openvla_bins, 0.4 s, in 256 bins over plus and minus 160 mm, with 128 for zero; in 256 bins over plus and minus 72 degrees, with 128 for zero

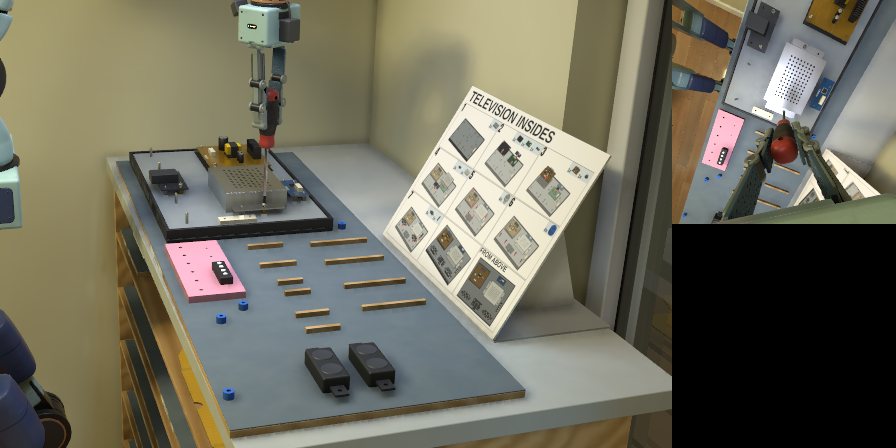R -116 -186 1717, -5 94 35, 54 -27 80, 30. Base. Camera 644, 4 -94 -35

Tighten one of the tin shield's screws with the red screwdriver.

128 129 128 128 130 129 30 128 128 128
